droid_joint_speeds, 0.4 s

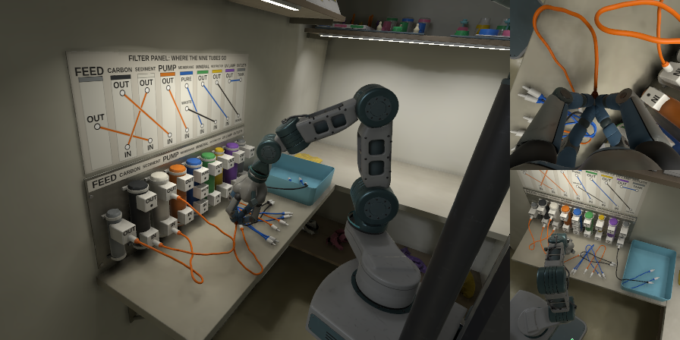R joints 42 -80 5 124 3 33 33, 498 114 950, 27 15 -95, 96 3 28, 5, tips 0 -16 155, 14 0 155, 0 8 152, -8 0 152. Torso joints 578. Base. Camera -102 664 1472, 64 -65 -40, -68 -72 8

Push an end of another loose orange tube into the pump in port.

[-0.33, 0.04, 0.33, -0.27, 0.30, -0.16, -1.45, 1.00, 0.000, 0.015, -0.017, -0.017, 0.000, -0.027, 0.000, -0.020, -0.027, 0.017, 0.000, -0.027, 0.000, 0.000, 0.000, 0.000]
